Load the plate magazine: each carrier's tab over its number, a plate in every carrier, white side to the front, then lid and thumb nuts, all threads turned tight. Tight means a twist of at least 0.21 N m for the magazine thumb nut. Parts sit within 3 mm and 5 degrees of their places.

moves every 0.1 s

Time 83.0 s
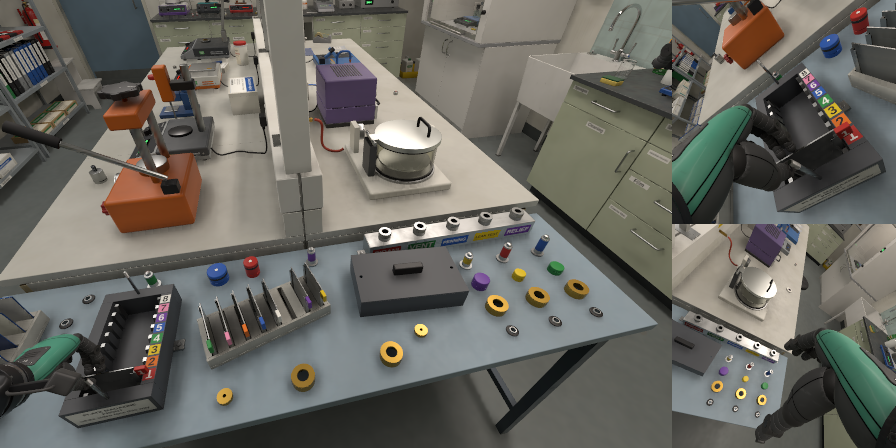C541 R599525340501600501497499600096t515488623i521606624m504606625r487607622l472604602e621538262 L394639311503600508521507403007t515464624i524441625m506442625r490460561l479461555e393579200 E498541

L500475499l500500503
L503462501499502500500r500499503
L508453505499504500500r500500502l501500502
L518459513499512501500r500500502
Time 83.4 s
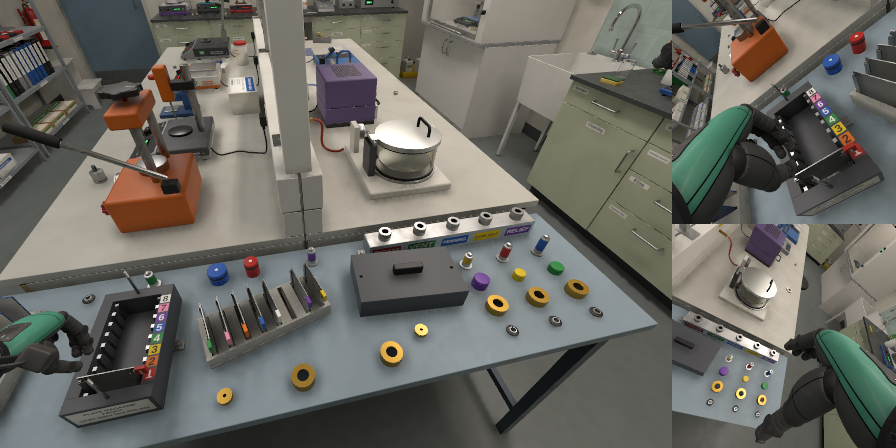C541 R599525340501600501497499600096t515488623i521606624m504606625r487607622l472604602e621538263 L396622312503600507517506402008t515465624i524441625m506442626r490460565l478461558e389574200 E498541

L532478523499522501500l500500502
L541493532499529502500l500500501
L545499535499532502500
L542500533499530501500
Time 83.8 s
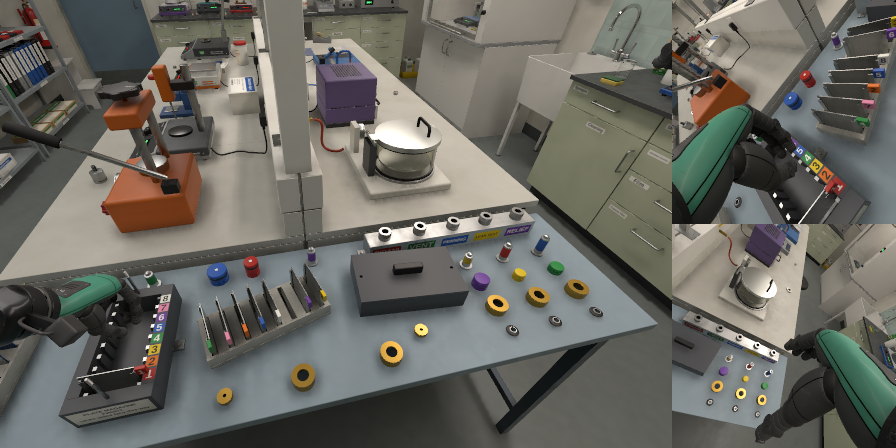C541 R599525340501600501497499600096t515488623i521606624m504606625r487607622l472604602e621538262 L413619325503600504475504403008t515465624i524441625m506442626r490460566l478461559e377565218 E498541

L534500528499525501500e492492547
L529500525500522501500e510523536
L535499527500525501500e521539539
L542500531500529501500
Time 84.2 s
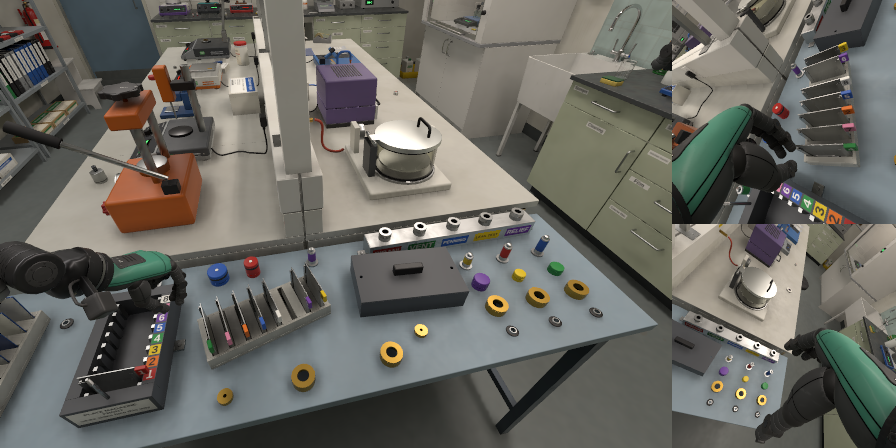C541 R599525340501600501497499600096t515488623i521606624m504606625r487607622l472604602e621538263 L428619336502600501442502418008t515465624i524441625m506442626r490460566l478461559e379570237 E498541

L545500535500531501500
L544500535500531501500
L537508529500526501500
L526520520500518501500
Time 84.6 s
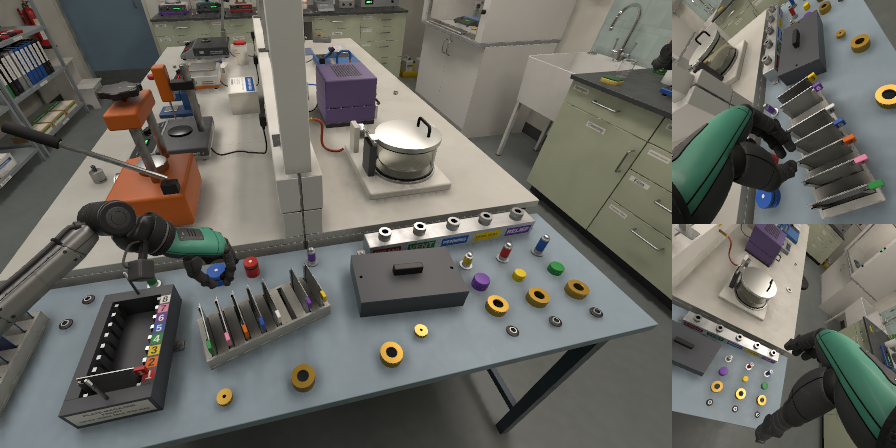C541 R599525340501600500497500600096t515488623i521606624m504606625r487607622l472604602e621538262 L445622348501600499415500448008t515465624i524441625m506442626r490460566l478461559e392579259 E498541

L514528511501509501500
L504529504501503500500
L499521500
L499510499
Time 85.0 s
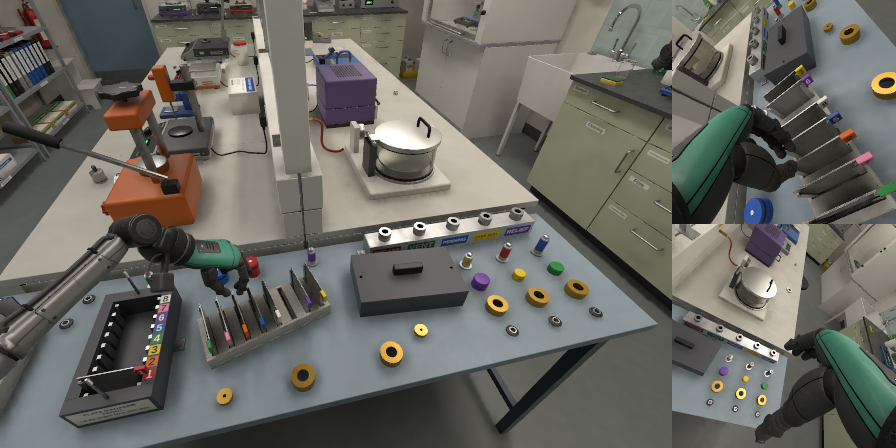C541 R599525340501600501497499600096t515488623i521606624m504606625r487607622l472604602e621538262 L447632351501600500412500453008t515465624i524441625m506442626r490460566l478461559e398583263 E498541

L500502500
hold
hold
L500505500
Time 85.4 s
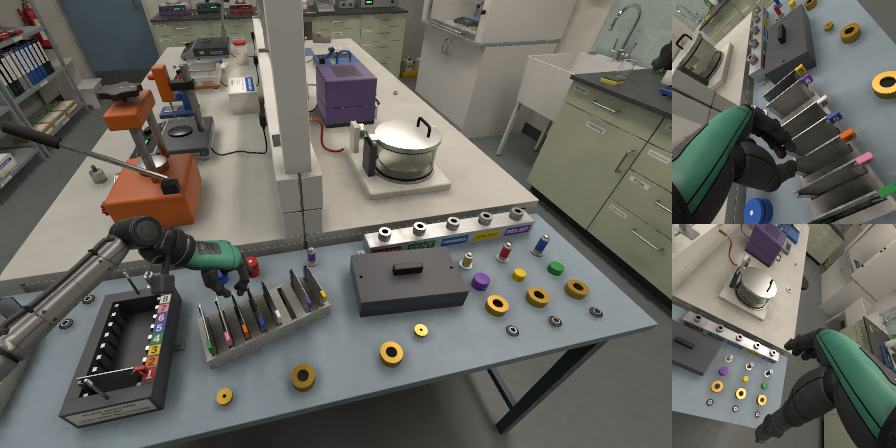C541 R599525340501600500497500600096t515488623i521606624m504606625r487607622l472604602e621538262 L447633351501600500412501452008t515465624i524441625m506442626r490460566l478461559e398583263 E498541

L500513501
L500517500
L499516500
L499510500
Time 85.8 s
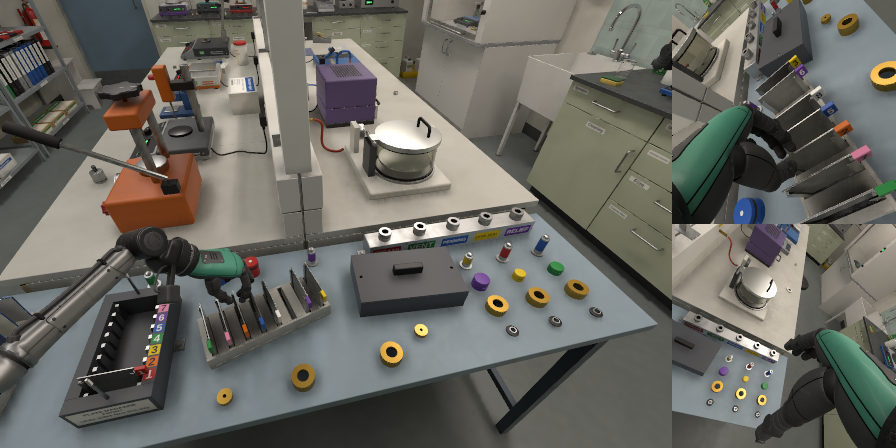C541 R599525340501600501497500600096t515488623i521606624m504606625r487607622l472604602e621538262 L447639351501600500412500452008t515465624i524441625m506442626r490460566l478461559e400584262 E498541

L500504500
hold
hold
Li500501500m500502500
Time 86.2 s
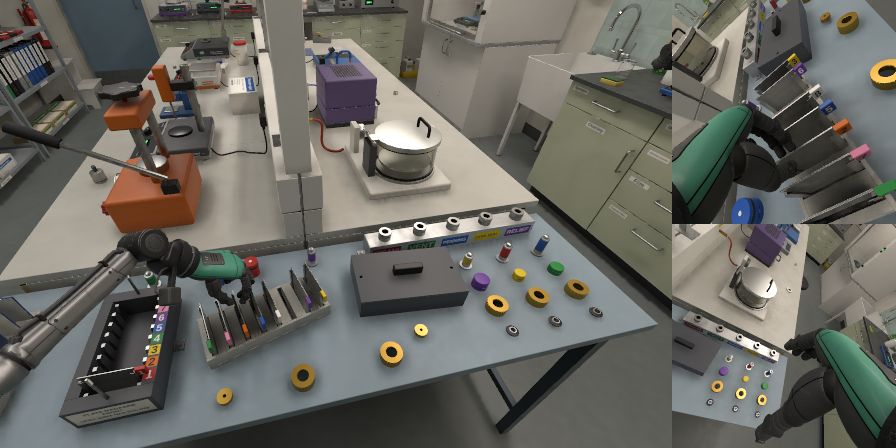C541 R599525340501600501497499600096t515488623i521606624m504606625r487607622l472604602e621538262 L447640351501600500412500452008t515465624i524441625m506442625r490460566l478461559e400585262 E498541

Lt500497501i500505500m500505500
Lm500505500
Lt500496500i500506500m500506500
L500499500t500494500i500505500
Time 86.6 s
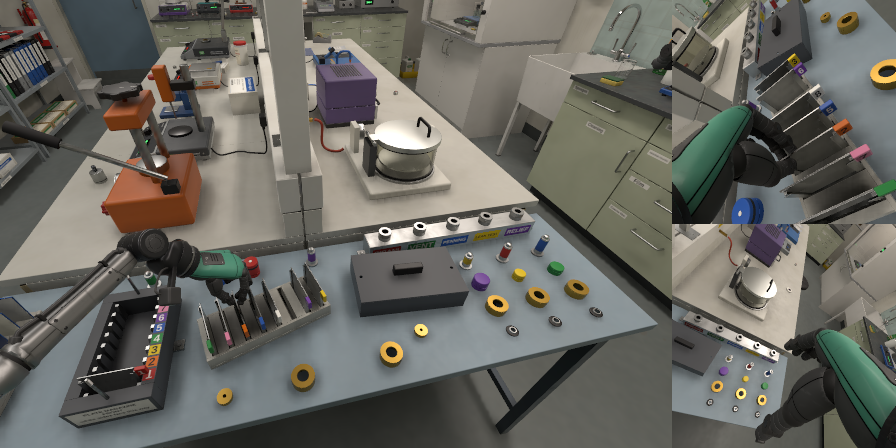C541 R599525340501600501497500600096t515488623i521606624m504606625r487607622l472604602e621538262 L447640351501600500412501452000t515462625i524447626m506447626r490460566l478461559e400585262 E498541

L500491500t500494498i499502499m500503498
L500479500500500501500t501487495i498505497m499505496r500500498l501500498
L500466500t502480491i498508495m499509494r500500497
L500456500i498509496l501500497
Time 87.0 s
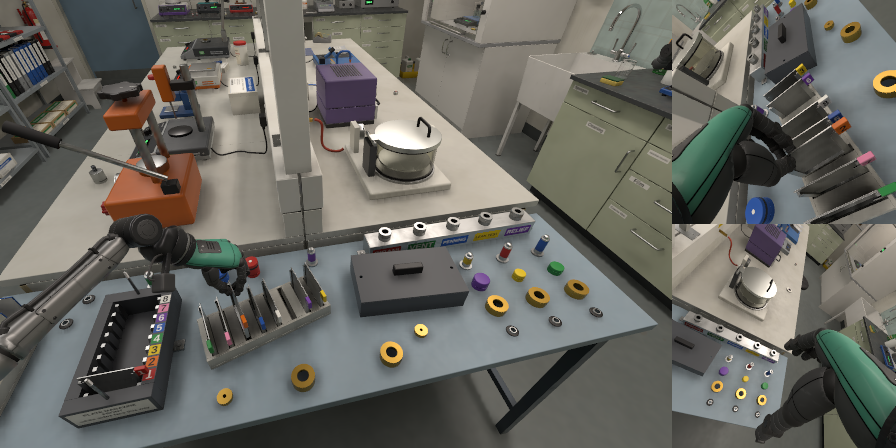C541 R599525340501600500497500600096t515488623i521606624m504606625r487607622l472604602e621538262 L447630351500600500412500452000t515459624i524447625m506448625r490460564l479461557e398583263 E498541

L500446499500498500500r500500497
L500439499500495500500r500500497l501500498
L491446493500489499500l500500498
L477462485500482499500r500500497l500500498
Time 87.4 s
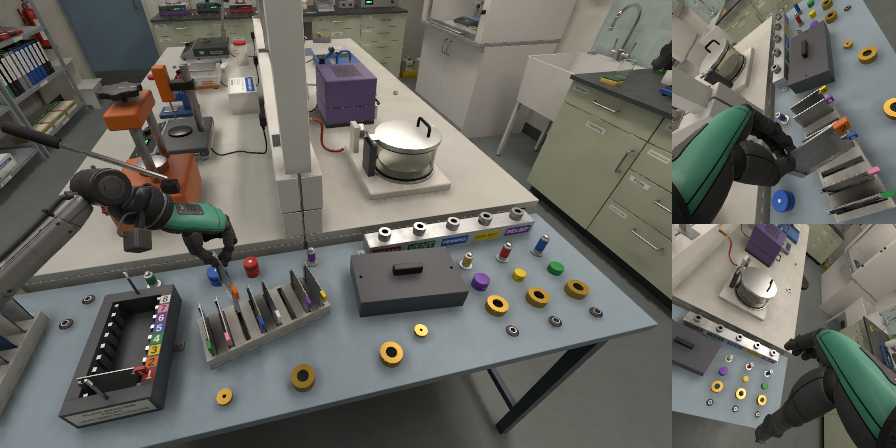C541 R599525340501600500497500600096t515488623i521606624m504606625r487607622l472604602e621538262 L444607349500600501418501442000t515459624i524447625m507448625r490460561l479460555e393577263 E498541

L463481476500475498500
L454493471501472498500r500499497l500499498
L455499470501473498500
L461500474500476499500
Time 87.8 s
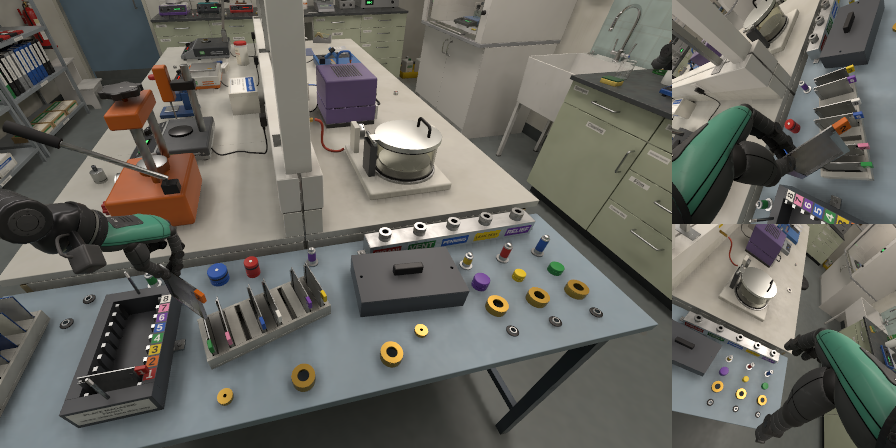C541 R599525340501600501497499600096t515488623i521606624m504606625r487607622l472604602e621538262 L427604338502600503446504416000t515459624i524447625m507448625r490459558l478459552e380568244 E498541

L466500478500479499500r500499498l500499498e478460462
L470500481500481499500e486470466
L473500481500482499500e500500467
L471501481500482499500r499498499e511525466
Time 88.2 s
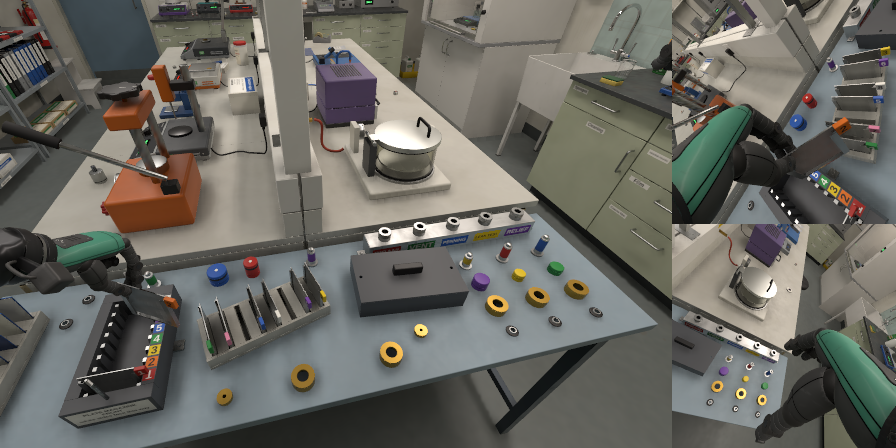C541 R599525340501600500497500600096t515488623i521606624m504606625r487607622l472604602e621538262 L414604330502600504472505404000t515459624i524447625m507448625r490458556l478459551e374559228 E498541

L464501478500479499500
L456501473500474499500
L455506471500473499500
L463515475500476500500
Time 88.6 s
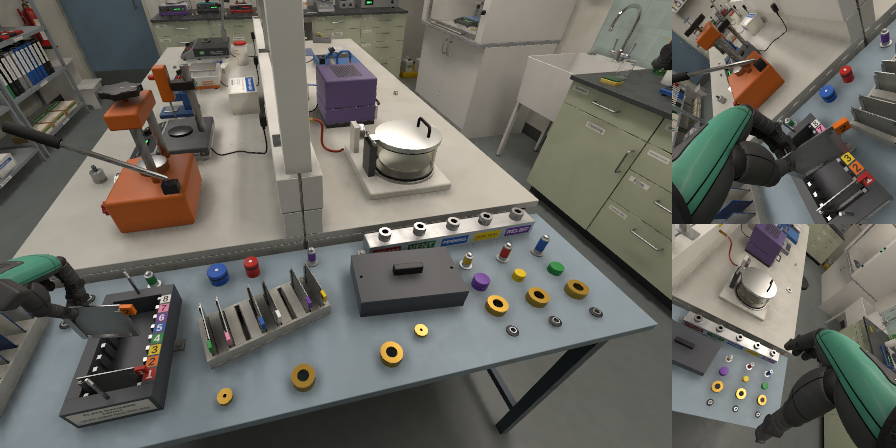C541 R599525340501600501497499600096t515488623i521606624m504606625r487607622l472604602e621538262 L397605320502600507507506400000t515459624i524447625m507448625r490457556l478459551e382571212 E498541

L475526484500483500500
L488537493500490500500
L496541499499495500500
L499537501499497500500
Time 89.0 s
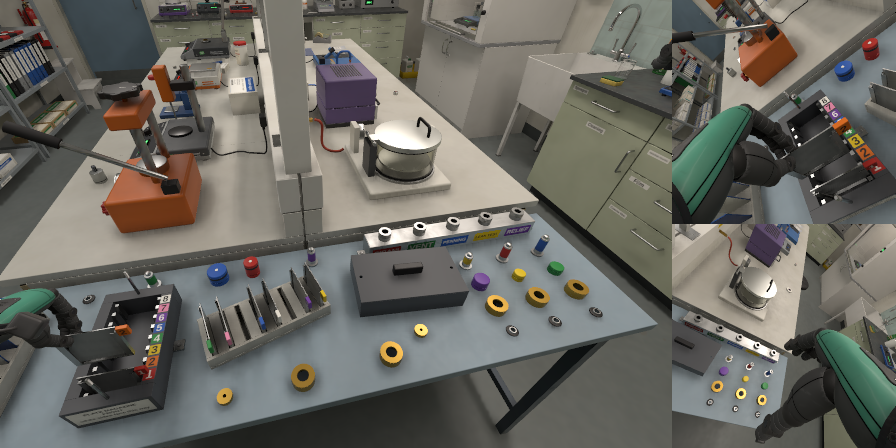C541 R599525340501600501497499600096t515488623i521606624m504606625r487607622l472604602e621538262 L392619317502600507520506402000t515459624i524447625m507448625r490457556l478459551e388577206 E498541

L500525500
L501511499
L501502499
hold
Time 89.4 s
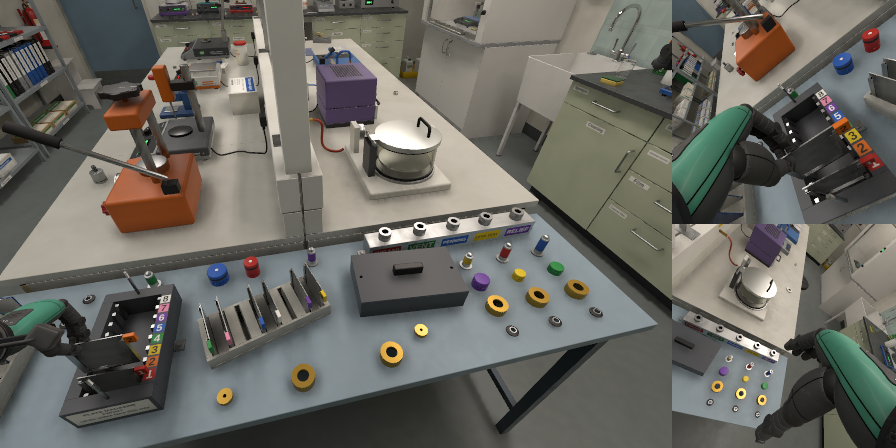C541 R599525340501600501497499600096t515488623i521606624m504606625r487607622l472604602e621538262 L392624317502600506521506402000t515459624i524447625m507448625r490457556l478459551e390579206 E498541

hold
L500506499500502499500
L501513499500503498500
L501518499
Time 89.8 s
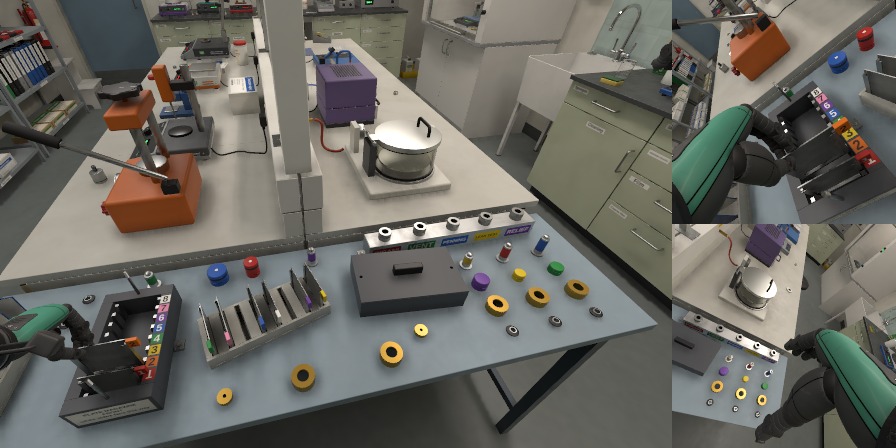C541 R599525340501600501497500600096t515488623i521606624m504606625r487607622l472604602e621538262 L392628316503600506519506402000t515459624i524447625m507448625r490457556l478459551e390579205 E498541

L500519499
L500522499500501500500e501502500
L500524500
L500520500
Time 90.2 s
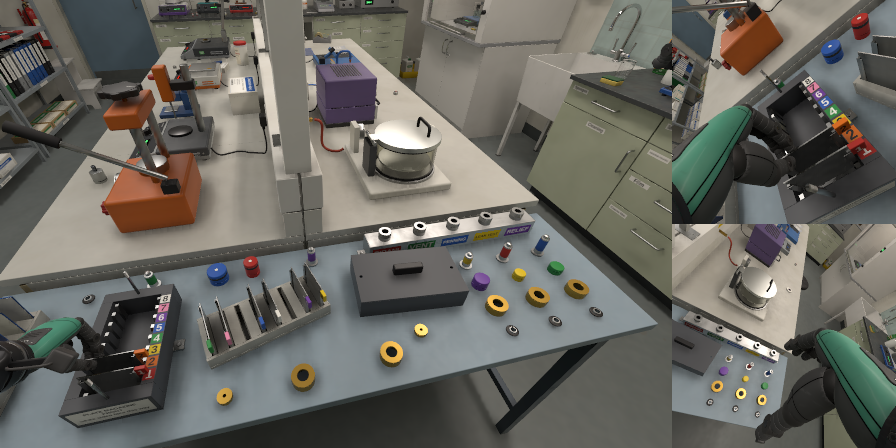C541 R599525340501600501497499600096t515488623i521606624m504606625r487607622l472604602e621538262 L392637316504600506518505402000t515459624i524447625m507448625r490457556l478459551e391580206 E498541

L500513500
L500507500
hold
hold
hold
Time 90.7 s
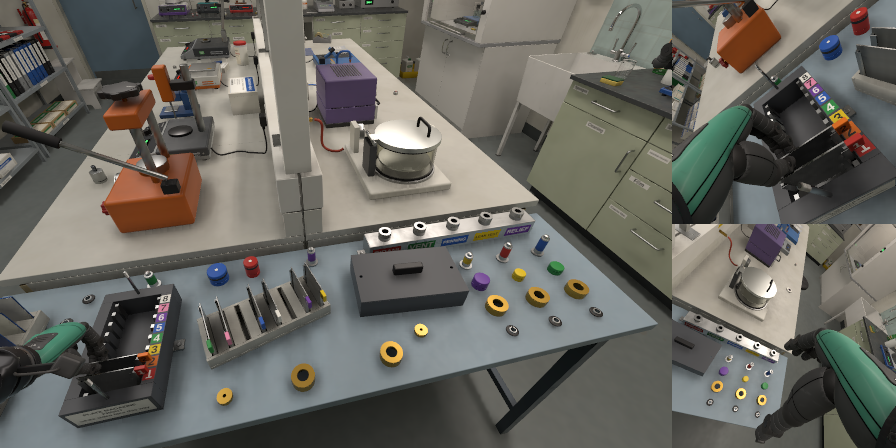C541 R599525340501600501497499600096t515488623i521606624m504606625r487607622l472604602e621538262 L392640316503600506518506402000t515459624i524447625m507448625r490457556l478459551e392581206 E498541

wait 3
L500501499
hold
hold
L500501500t500491497i499505498m499505498
Lt500501500i500501500m500501500
Li500499500m500499500
L500501500t500501500i500498500m500498500
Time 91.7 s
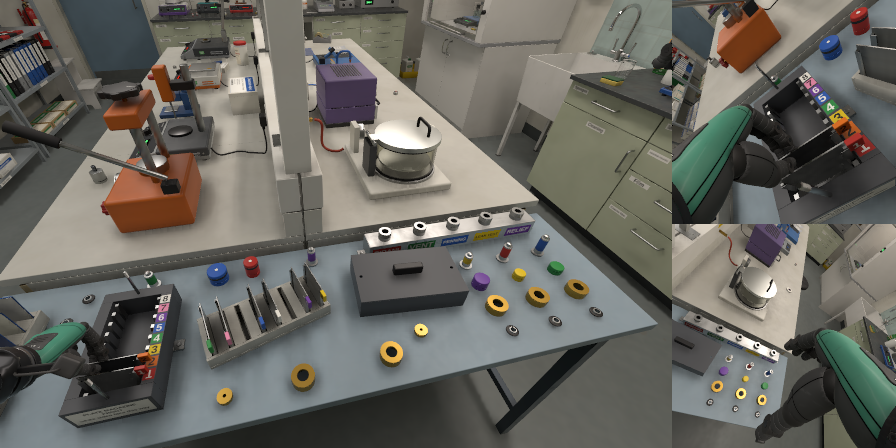C541 R599525340501600501497499600096t515488623i521606624m504606625r487607622l472604602e621538262 L392640316503600506518505402000t515461624i524446625m507446625r490457556l478459551e392581206 E498541

Lt500501500i500497500m500498500
Lt500502500i500497500m500497500
Lt500503500
hold
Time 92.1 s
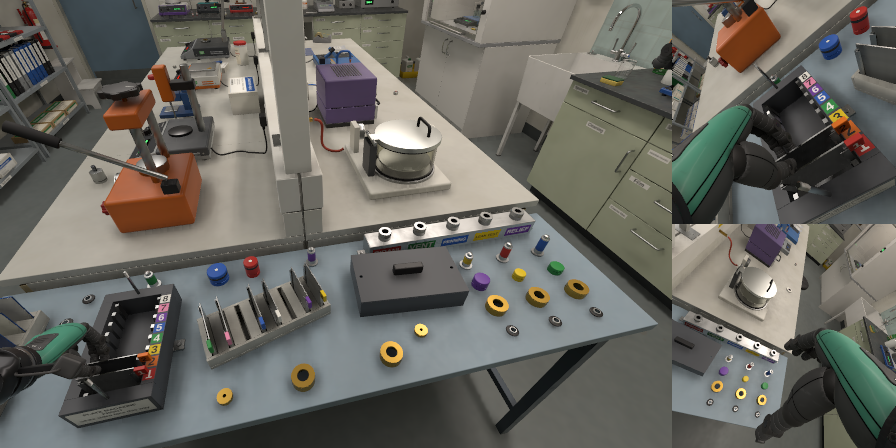C541 R599525340501600501497500600096t515488623i521606624m504606625r487607622l472604602e621538262 L392640316503600506518505402005t515463624i524443625m507443625r490457556l478459551e392581206 E498541

hold
hold
L500498500
L500497500
L500489500m500499500
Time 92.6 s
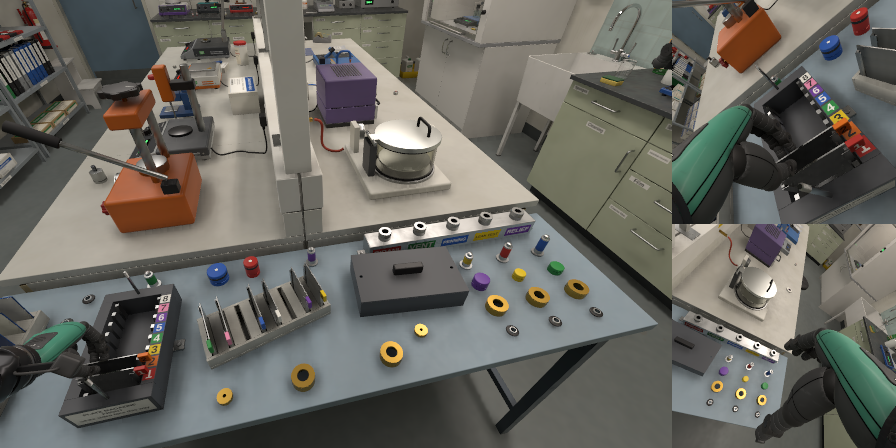C541 R599525340501600501497499600096t515488623i521606624m504606625r487607622l472604602e621538262 L392639316503600506518505402006t515464624i524442625m507443625r490457556l478459551e392581206 E498541

L500477500i500499500m500498500r500501502l500501501
L503462501r500502506l501502505
L508451503500502500500t500501500r500502504l500501504
L522456512500508500500r500501507l501501506
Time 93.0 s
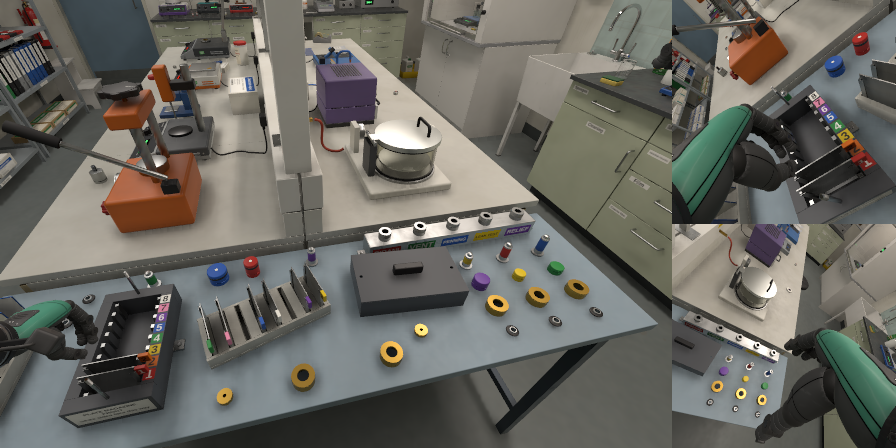C541 R599525340501600501497499600096t515488623i521606624m504606625r487607622l472604602e621538262 L395623318504600507516506401008t515465624i524442625m507441625r490459560l478460555e389578206 E498541

L541476524499516501500
L553492533499521501500r500501505l501501504
L556499535499523501500r500500502
L556500535499523501500
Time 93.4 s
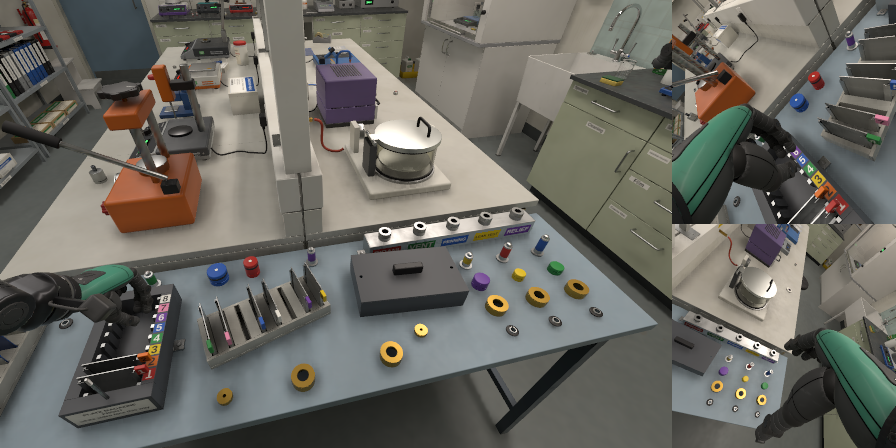C541 R599525340501600501497500600096t515488623i521606624m504606625r487607622l472604602e621538262 L417619330503600504485504401008t515465624i524442625m507441625r490460566l479461559e382574223 E498541

L556500535500522501500
L557499535500522501500e520522553
L558500535500523501500e529524553
L559499536500523500500
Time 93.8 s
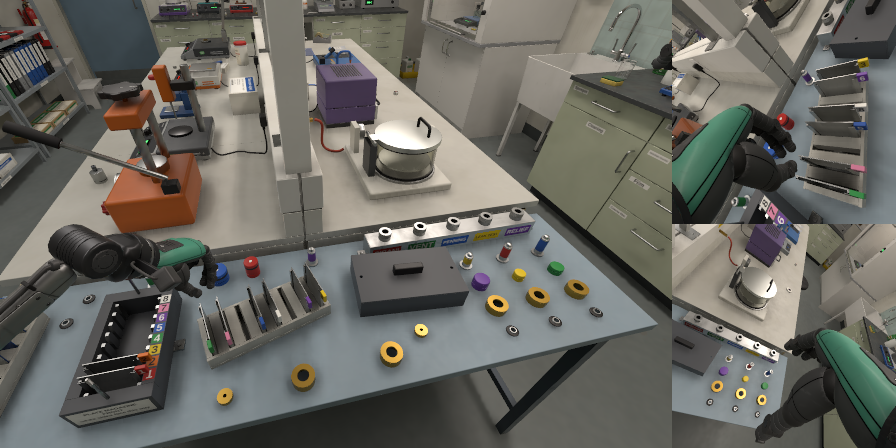C541 R599525340501600501497499600096t515488623i521606624m504606625r487607622l472604602e621538262 L440619345502600501454502411008t515465624i524442625m507441625r490459566l479461559e389581246 E498541

L559500536500523500500
L559500536500523501500
L559500536501523501500
L559499536501523501500
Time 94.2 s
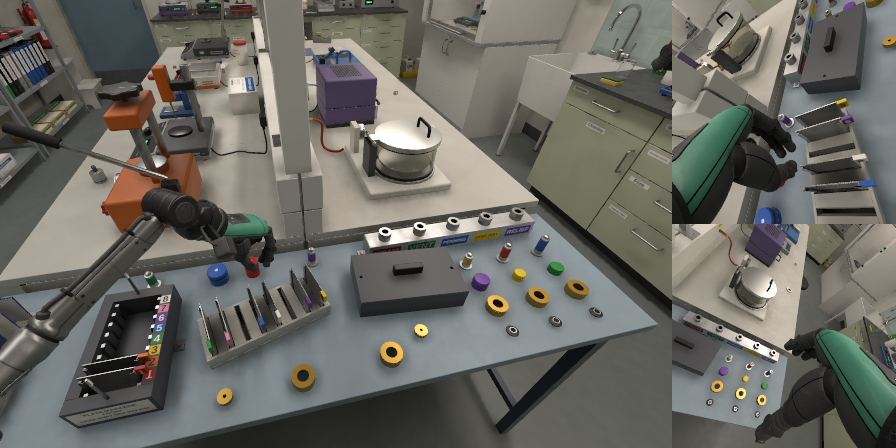C541 R599525340501600500497500600096t515488623i521606624m504606625r487607622l472604602e621538262 L465619359501600500428501431008t515465624i524442625m507441625r490459566l479461559e405584268 E498541

L560500536500523501500
L552507531500520500500
L538521522501514500500
L522531513501508500500
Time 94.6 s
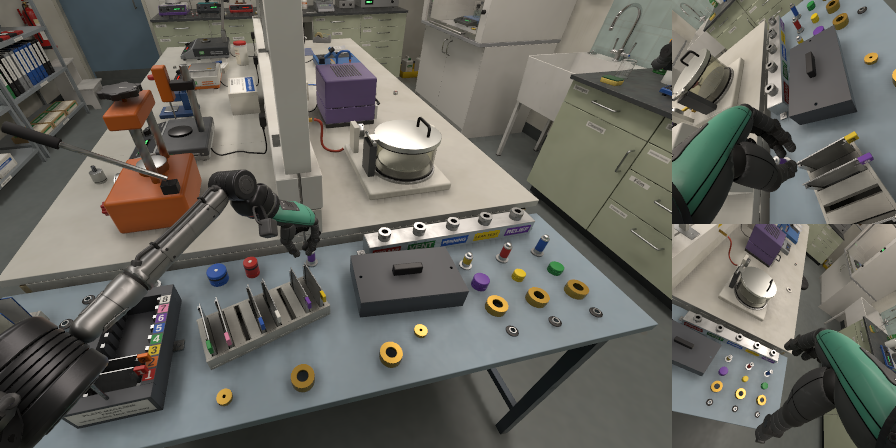C541 R599525340501600500497500600096t515488623i521606624m504606625r487607622l472604602e620538262 L483625370500600499413500451008t515465624i524442625m507441625r490459566l479461559e423580285 E498541

L509533505
L502525501
L500513499
hold
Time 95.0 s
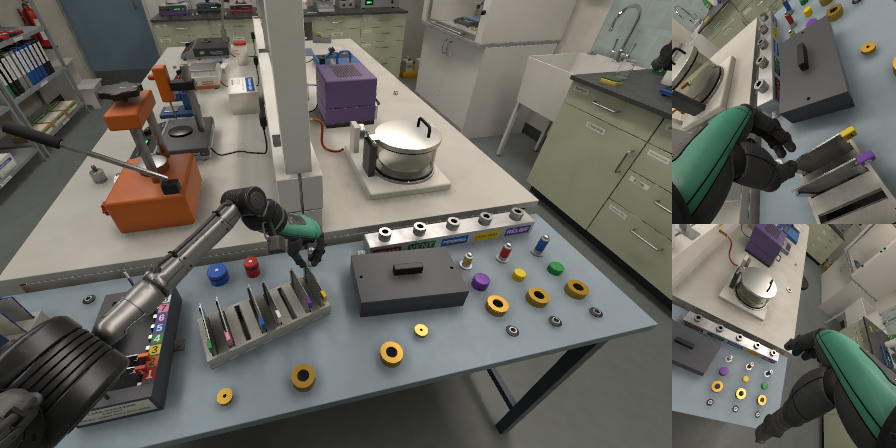C541 R599525340501600501497499600096t515488623i521606624m504606625r487607622l472604602e621538262 L485633371500600500412500452008t515465624i524442625m507441625r490459566l479461559e429580286 E498541

hold
hold
hold
L500507499
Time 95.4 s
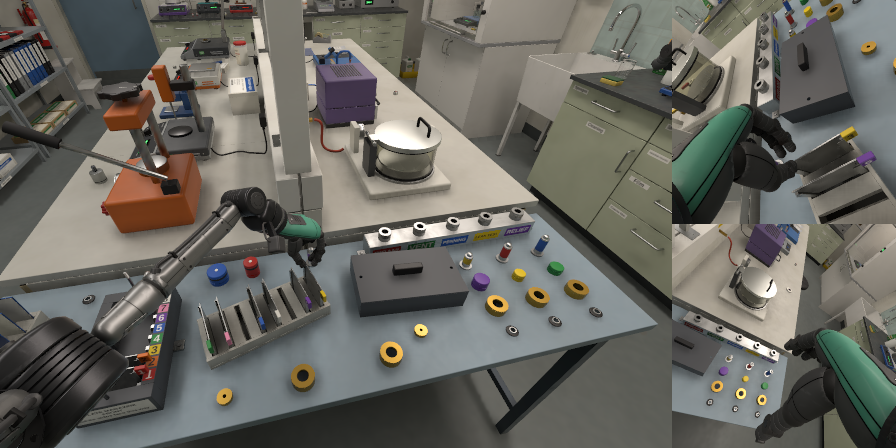C541 R599525340501600501497500600096t515488623i521606624m504606625r487607622l472604602e621538262 L485633371500600500412500452008t515465624i524442625m507441625r490459566l479461559e429581285 E498541

L500513499
L501516499
L501513500
L501508499
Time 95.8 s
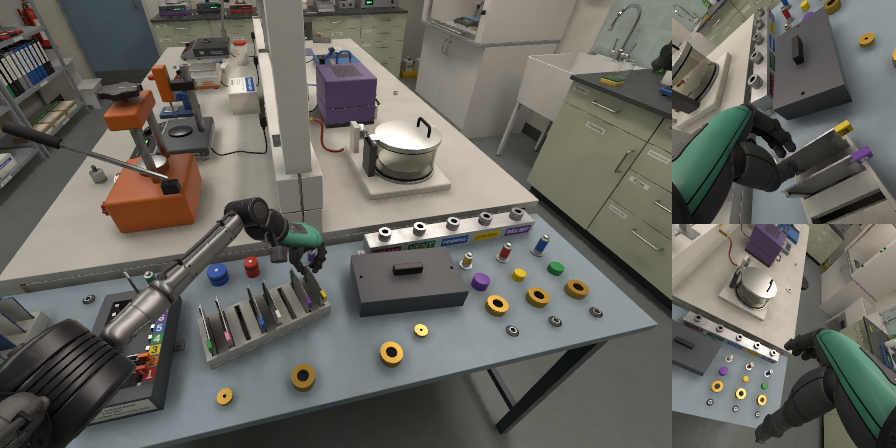C541 R599525340501600501497500600096t515488623i521606624m504606625r487607622l472604602e621538262 L485639371500600500412500452008t515465624i524442625m507441625r490459566l479461559e430582285 E498541

hold
hold
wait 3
L500499501
hold
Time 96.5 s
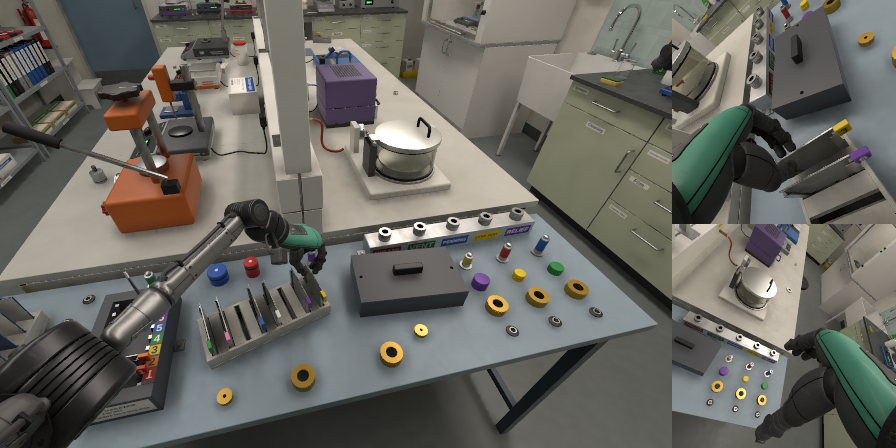C541 R599525340501600501497500600096t515488623i521606624m504606625r487607622l472604602e621538262 L485640371500600500412500452008t515465624i524442625m507441625r490459566l479461559e431582285 E498541

hold
hold
Lt500496500i500505500m500505500
hold
Li500505500m500505500
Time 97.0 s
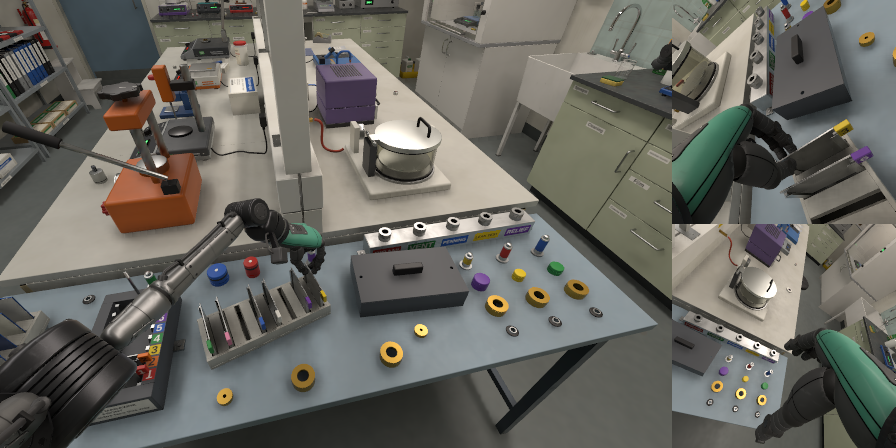C541 R599525340501600501497500600096t515488623i521606624m504606625r487607622l472604602e621538262 L485639371500600500412500452001t515462624i524446626m507445625r490459566l479461559e431582285 E498541

Lt500496500i500505500m500505500
L500493499t500499500i500503500m500502500
L500482499t501493498i499503498m499503498r500500499
L499468500t501485494i498506497m499506496r500500497l501500498
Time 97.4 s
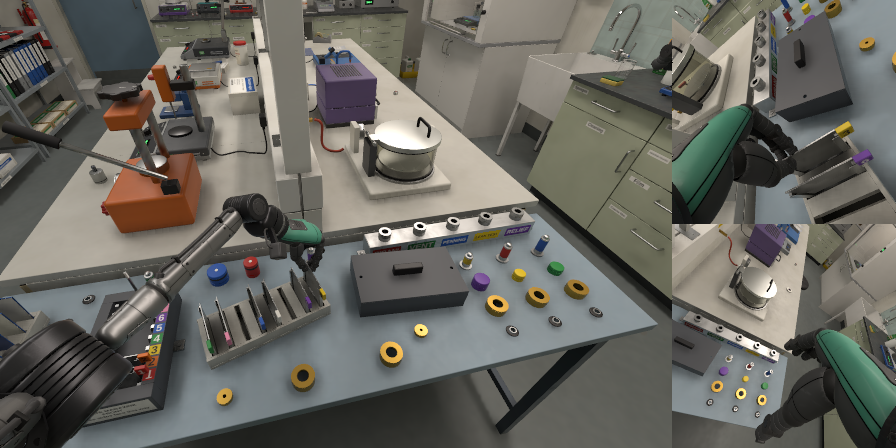C541 R599525340501600500497500600096t515488623i521606624m504606625r487607622l472604602e621538262 L485635370500600500412500452000t515461624i524448625m506447625r490459565l479461559e429581285 E498541

L500456500t502480492i497508496m499508495
L500446499500499500500t502482492r500500497l501500497
L500438499500496500500t502482493i497510496m499509496r500500497l501500497
L489444494499491500500
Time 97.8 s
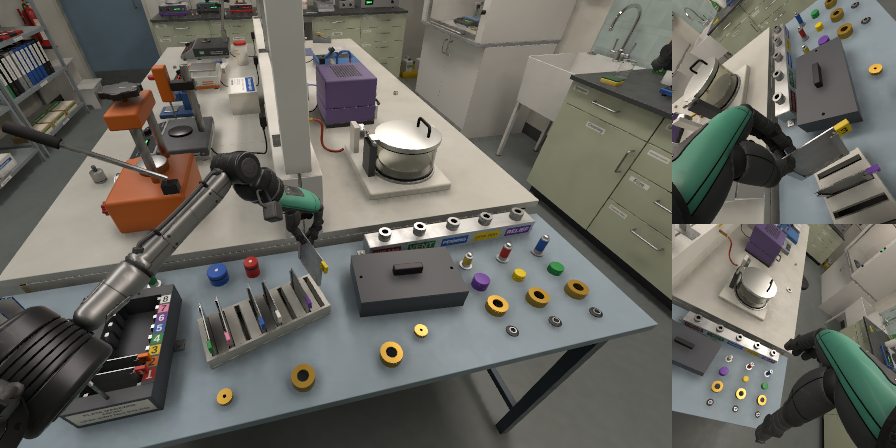C541 R599525340501600500497500600096t515488623i521606624m504606625r487607622l472604602e621538262 L485612370500600501414501448000t515459624i523447625m506448625r490460561l479461556e425578287 E498541

L472461485499486499500r500500497l500500498
L455480476500482499500m499508496l500500498
L445492471500480499500
L440498468500479499500r500499497l500499498
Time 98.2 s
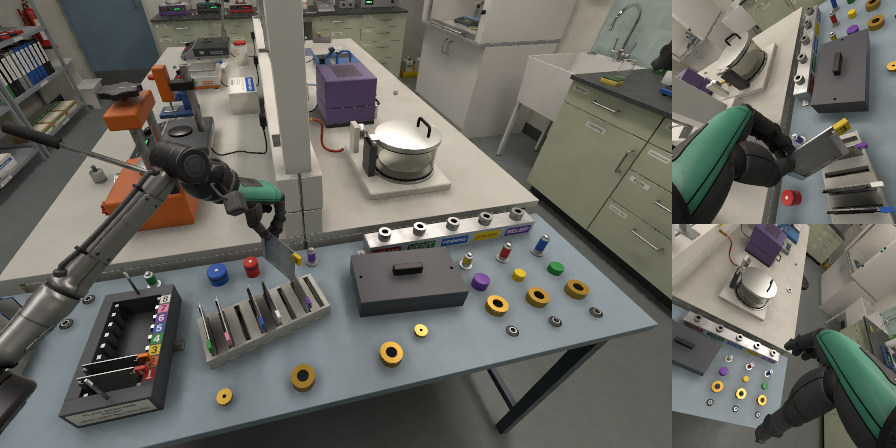C541 R599525340501600500497500600096t515488623i521606624m504606625r487607622l472604602e621538262 L465604361501600501431502428000t515460624i523447625m506448625r490460559l479461553e409580277 E498541

L440501468500479499500
L441501468500479499500
L441501469500479499500
L440501469500479499500t501482493r500499499l500499499
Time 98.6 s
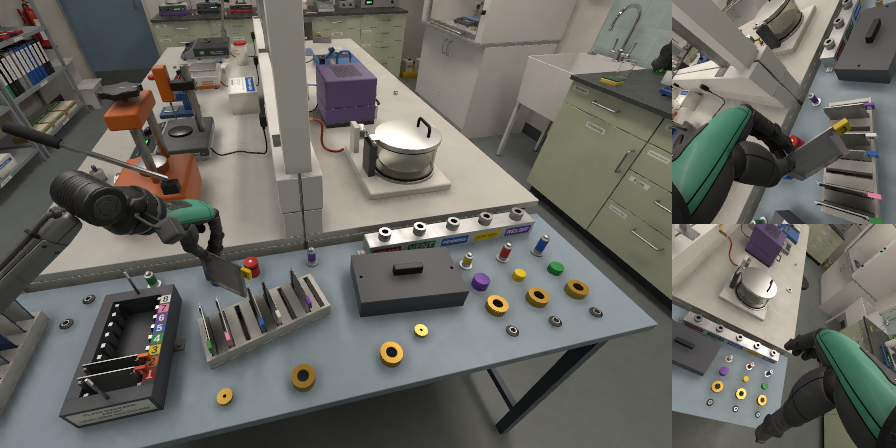C541 R599525340501600500497500600096t515488623i521606624m504606625r487607622l472604602e621538262 L440604348502600503456504410000t515460624i523447625m506448625r490459557l479460552e391580256 E498541

L440501468500479499500
L440501468500479499500
L441501469500480499500r499499499l500499499
L442500470500480499500e489485449
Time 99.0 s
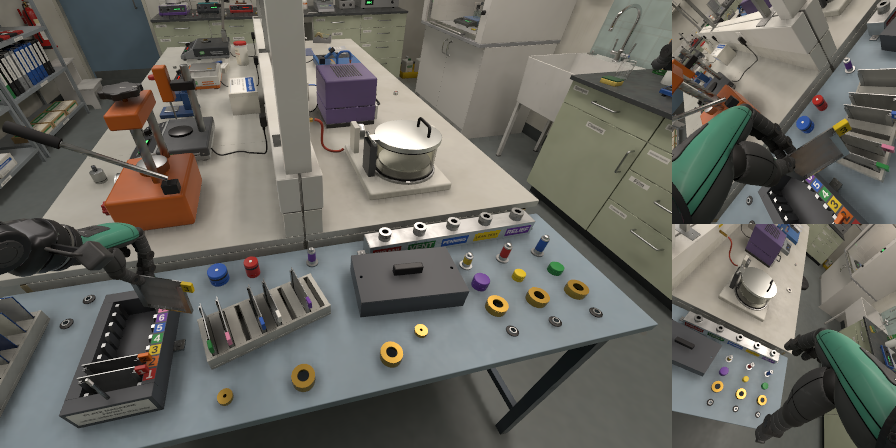C541 R599525340501600501497499600096t515488623i521606624m504606625r487607622l472604602e621538262 L416604335503600505485505401000t515460624i523447625m506448625r490458556l478459551e379570234 E498541

L442500470500479499500e502501451
L444505471500480499500
L449514474500481499500
L462525482500485500500
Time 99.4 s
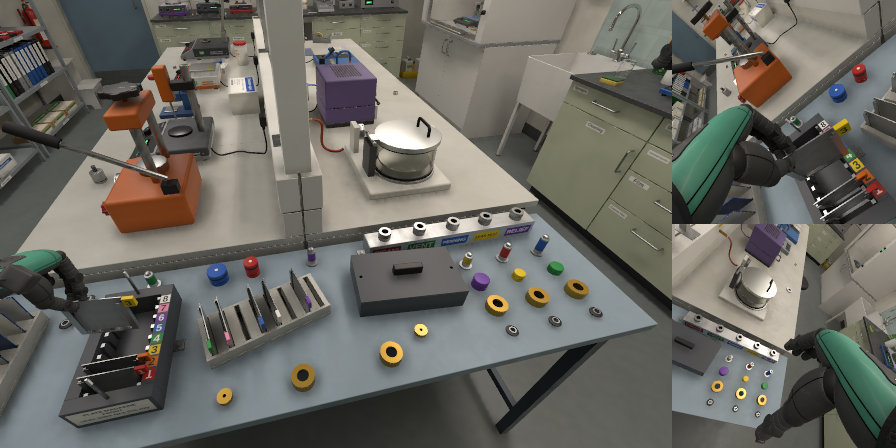C541 R599525340501600501497499600096t515488623i521606624m504606625r487607622l472604602e621538262 L394607324504600507513506401000t515460624i523447625m506448625r489458556l478458550e383574216 E498541

L480537491499491501500
L493541497499495501500
L498537500500497500500
L499526500500498500500
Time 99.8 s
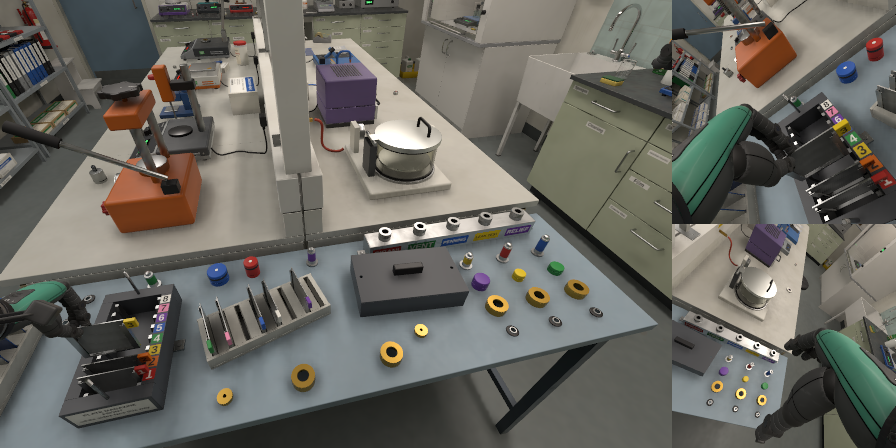C541 R599525340501600501497500600096t515488623i521606624m504606625r487607622l472604602e621538262 L391622323503600506520506402000t515460624i523447625m506448625r489458556l478458550e387578211 E498541

L500512499
hold
hold
hold
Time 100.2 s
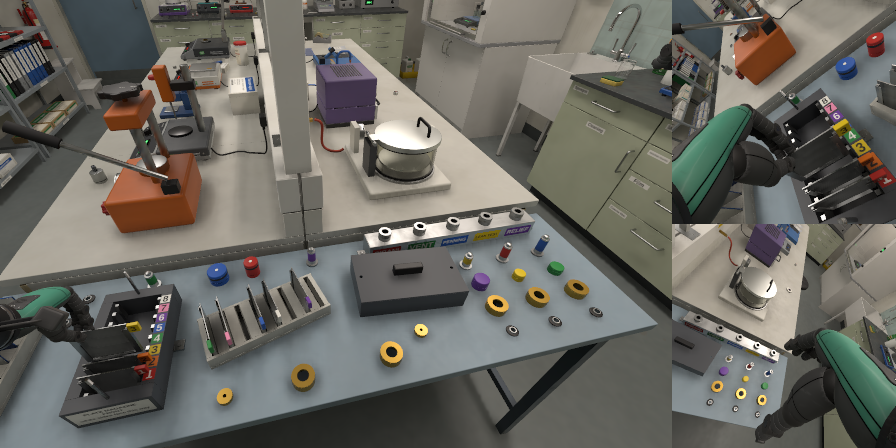C541 R599525340501600501497499600096t515488623i521606624m504606625r487607622l472604602e621538262 L391624323502600506520506402000t515460624i523447625m506448625r489458556l478458550e388579211 E498541

L500506500501502499500
L501512500502503497500
L501517499502502498500
L500518499
